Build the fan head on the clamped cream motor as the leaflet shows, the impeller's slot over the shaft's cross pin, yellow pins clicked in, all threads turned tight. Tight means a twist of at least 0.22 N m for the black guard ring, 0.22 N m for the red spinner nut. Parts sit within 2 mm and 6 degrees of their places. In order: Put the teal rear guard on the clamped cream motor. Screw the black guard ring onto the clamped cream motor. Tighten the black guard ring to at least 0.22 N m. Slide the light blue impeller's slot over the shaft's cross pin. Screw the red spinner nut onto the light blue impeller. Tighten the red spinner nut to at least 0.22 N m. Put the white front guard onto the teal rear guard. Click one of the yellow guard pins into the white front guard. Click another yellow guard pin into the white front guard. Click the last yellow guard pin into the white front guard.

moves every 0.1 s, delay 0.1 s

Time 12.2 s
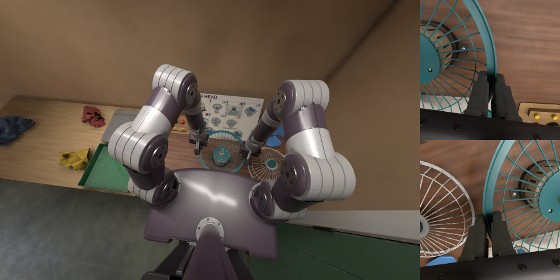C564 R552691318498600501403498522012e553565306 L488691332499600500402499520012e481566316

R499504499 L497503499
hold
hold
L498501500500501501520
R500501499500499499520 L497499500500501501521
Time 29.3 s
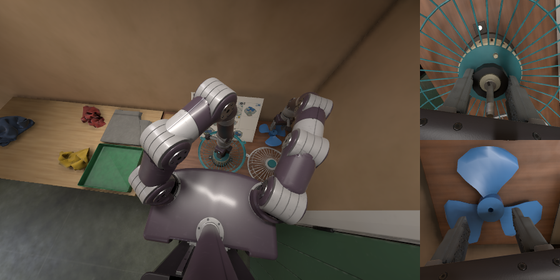C564 R611702372500600500400500496063e588597327 L519697325501600500571500571048e505572312

L497501500501552500500
L497501500501552500500
L498501500501553500500
L498501500501549500500
L498500500500530500500
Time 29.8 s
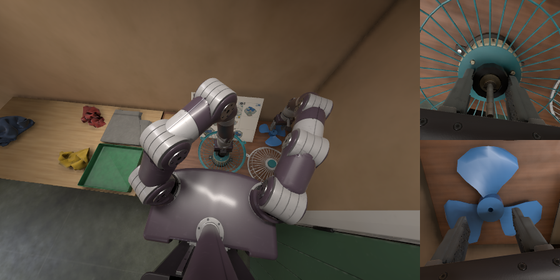C564 R611702372500600500400500496063e588597327 L519697325500600500598500481048e505572312

L498500500500511500500
hold
hold
L498500500501500500510
hold
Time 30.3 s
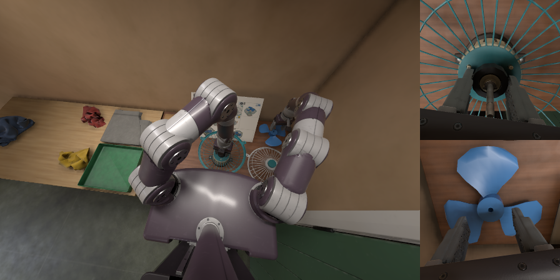C564 R611702372500600500400500496063e588597327 L519697325500600500596500472057e505572312

L499500500
hold
L499499499500499500500
L499499499500496500500
L500499500500493499500
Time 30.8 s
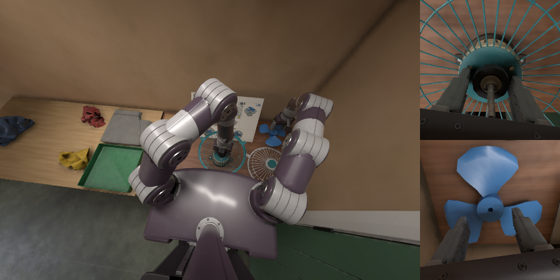C564 R611702372500600500400500496063e588597327 L519697325500600500597500476058e505572312

L500499500500491499500
L499499499500488500500
L499499499500473500500
L499500499500457500500
L499500499500451500500
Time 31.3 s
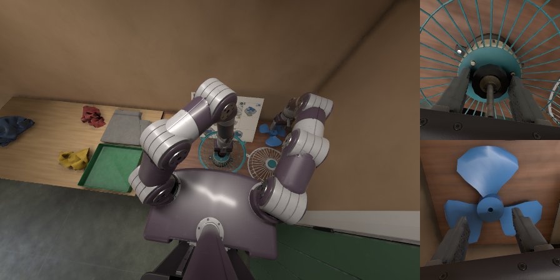C564 R611702372500600500400500496063e588597327 L519697325500600500598500519058e505572312

L499499499500450500500
L499499499500450500500
L499499500500450500500
L499499500500449500500
L499500499500449500500
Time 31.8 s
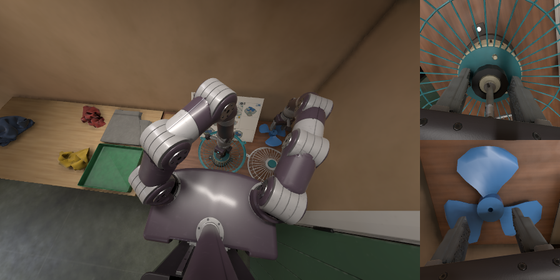C564 R611702372500600500400500496063e588597327 L519697326500600500539500592058e505572312

L499500499500450500500
L499499499500450500500
L499499499500449500500
L499499499500449500500
L499499499500450500500
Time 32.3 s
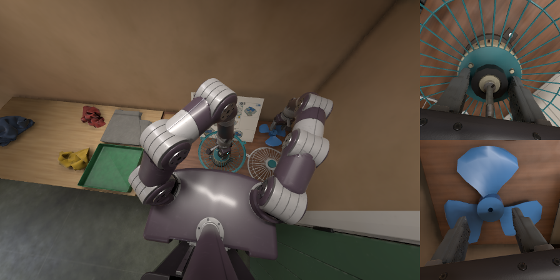C564 R611702372500600500400500496063e588597327 L519697325500600500445500584058e505572311

L499499499500450500500
L499500499500450500500
L499500499500450499500
L499499499500450499500
L499499499500449500500
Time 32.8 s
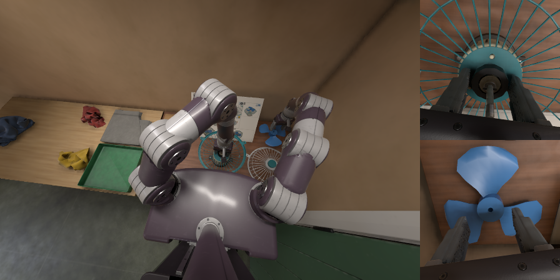C564 R611702372500600500400500496063e588597327 L519697325500600500400500502058e505572311

L499499499500450500500
L499499499500450500500
L499500499500450500500
L499500499500449500500
L499499499500449500500
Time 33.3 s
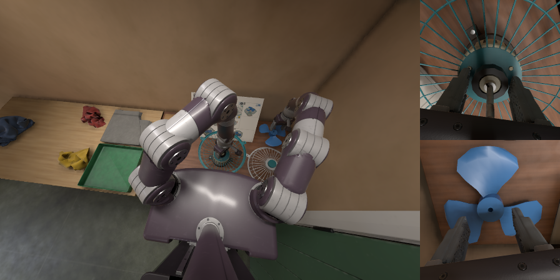C564 R611702372500600500400500496063e588597327 L519697325500600500443500418058e505572311

L499499500500450500500
L499499500500450500500
L499499499501454500500
L499499499501472500500
L499499499500490500500
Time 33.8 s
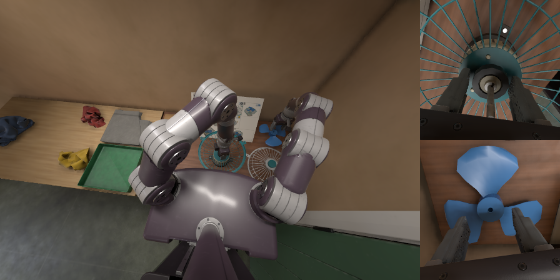C564 R611702372500600500400500496063e588597327 L519697325500600500522500403058e505572311

hold
L499500499500501500460
L499500499500501499460
L499499500500500499460
L499499500500500500490
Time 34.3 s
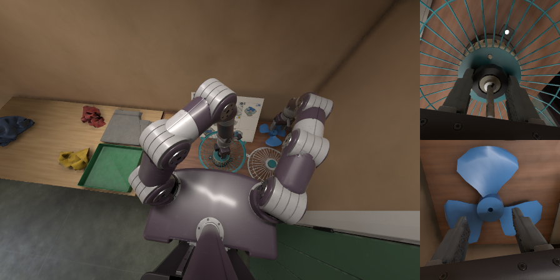C564 R611702372500600500400500496063e588597327 L519697325500600500524500403048e505572312

L499499500500504500490
L499499500500522500490
L499499500501542500500
L499499499500551500500
L499499499500552500500
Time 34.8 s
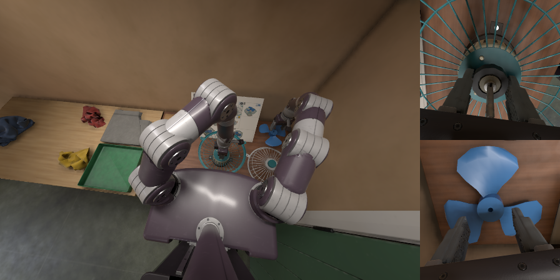C564 R611702372500600500400500496063e588597327 L519697325500600500470500405048e505572311

L499499499500552500500
L499499499500552500500
L499499499500552499500
L499499499500552500500
L499499499500551500500
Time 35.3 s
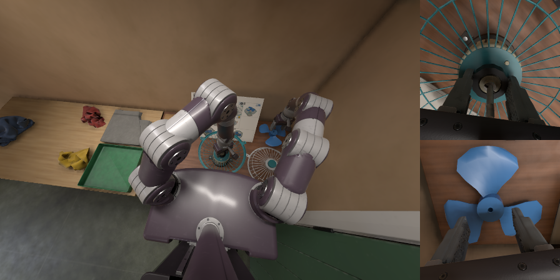C564 R611702372500600500400500496063e588597327 L519697325500600500403500474048e505572311

L499499499500551500500
L499499499500552500500
L499499499500552500500
L499499499500552500500
L499499499500552500500
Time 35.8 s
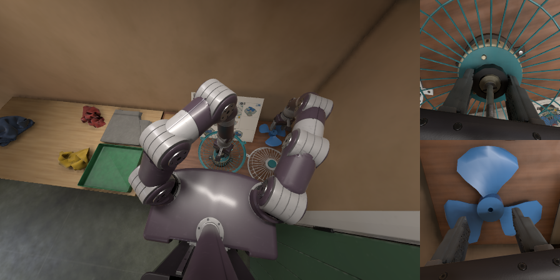C564 R611702372500600500400500496063e588597327 L519697325500600500426500568048e505572311

L499499499500552500500
L498499499500551500500
L498498499500551500500
L498498499500552500500
L498498499500552500500
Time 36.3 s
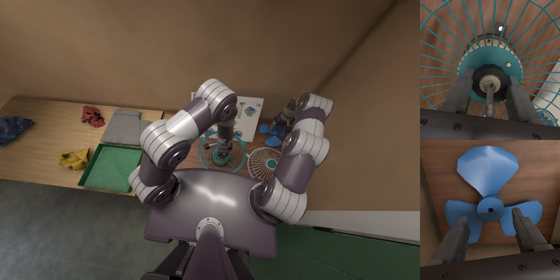C565 R611702372500600500400500496063e588597327 L519697325500600500517499598048e505572311

L498498500500552500500
L499498500500552500500
L499498500500551500500
L499498500500551500500
L499498500500552500500
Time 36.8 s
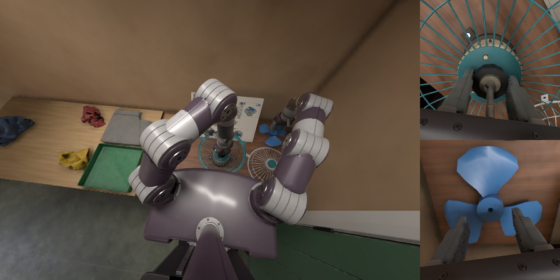C564 R611702372500600500400500496063e588597327 L519697325500600500592500539048e505572312

L499498500500552500500
L499498500500548500500
L499498500500530500500
hold
hold
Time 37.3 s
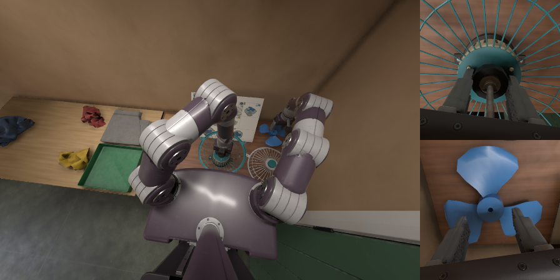C564 R611702372500600500400500496063e588597327 L519698325500600500596500473048e505573312

hold
L499498500500500500510
hold
hold
hold
L499499499500488500500
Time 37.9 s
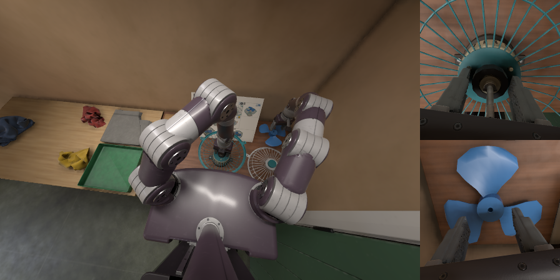C564 R611702372500600500400500496063e588597327 L519697326500600500596500473058e505572312

L499499499500467500500
L499499499500453500500
L498500499500449500500
L499500499500448500500
L499499499500447500500
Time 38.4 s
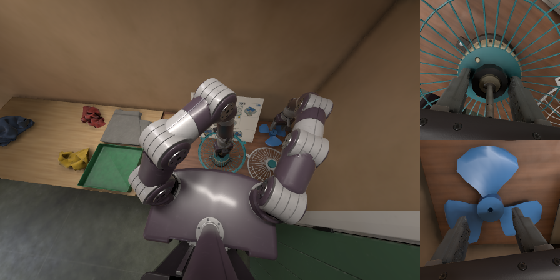C564 R611702372500600500400500496063e588597327 L519697325500600500589500545058e505572312

L499499499500448500500
L499499499500449500500
L499499499500448500500
L500499500500448500500
L499499500500449500500
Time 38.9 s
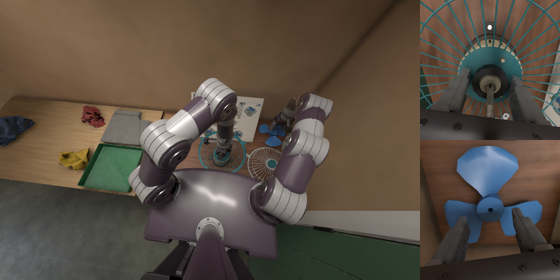C564 R611702372500600500400500496063e588597327 L519697325501600500509500600058e505572312

L499499499500448500500
L499499499500448500500
L499499499500448500500
L499500499500448500500
L499500499500449500500
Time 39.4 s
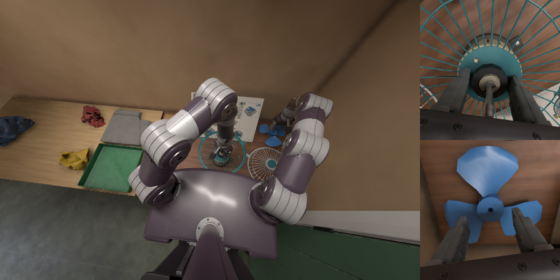C564 R611702372500600500400500496063e588597327 L519697325500600501421500561058e505572312

L499499499500448500500
L499499499500448500500
L499499499500448499500
L499499499500448499500
L499499500500448500500
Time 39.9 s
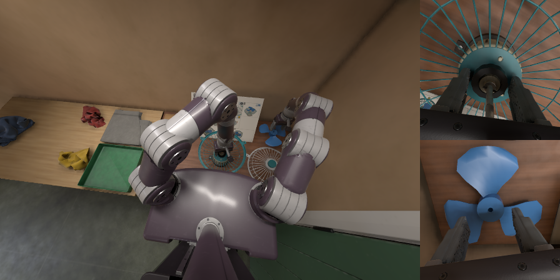C564 R611702372500600500400500496063e588597327 L519697325500600500406500466058e505572312

L499499500500448500500
L499499499500448500500
L499499499500448500500
L499500499500449500500
L499500499500449500500
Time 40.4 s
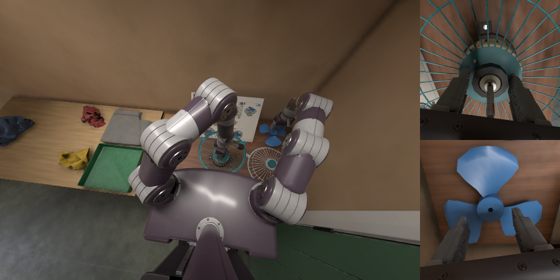C564 R611702372500600500400500496063e588597327 L519697326500600500479500402058e505572312

L499499499501460500500
L499499499501481500500
hold
hold
L499499499500501500460
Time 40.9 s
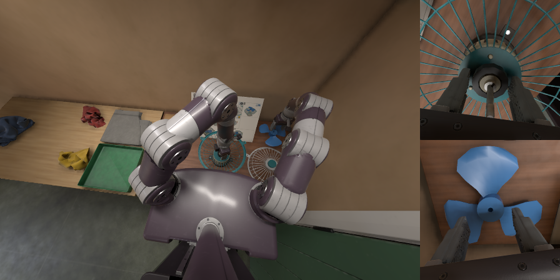C564 R611702372500600500400500496063e588597327 L519697325500600500525500403058e505572312

L499499499500500500460
L499499500500500500460
hold
L499500500500500500460
L499500500500500500490
L499500500500512500490
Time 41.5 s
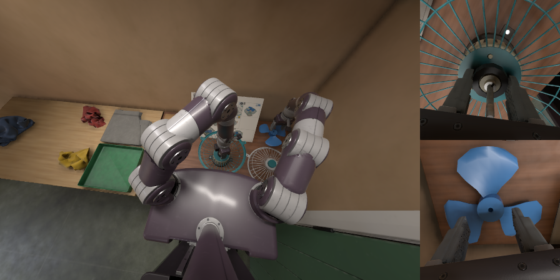C564 R611702372500600500400500496063e588597327 L519697326500600500525500403048e505572312

L499500500500533500490
L499500500500548500500
L499499499500552500500
L499499499500553499500
L499499499500552500500
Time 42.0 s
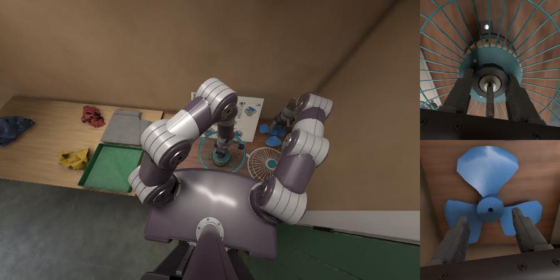C565 R611702372500600500400500496063e588597327 L519697325500600500444500417048e505572312

L499499499500552500500
L499499499500552500500
L499499499500551500500
L499499499500551500500
L499499499500552500500
